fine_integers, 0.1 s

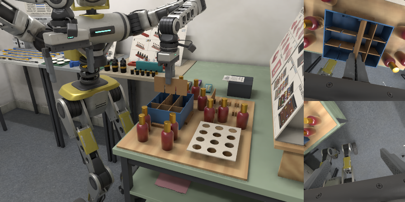R 318 -249 270, 0 0 -100, 0 -100 0, 110. L 377 109 163, -1 0 -100, 38 -93 0, 2. Base. Camera 960 -537 478, -66 62 -42, 69 72 -3
31769,-24883,27002,-31405,-2,-7,11000,37727,10932,16322,-30806,-6004,119,184,0,0,0

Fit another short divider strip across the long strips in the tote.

31763,-24884,26993,-31404,-4,0,11000,37727,10931,15322,-30797,-6036,111,0,0,-2,-2
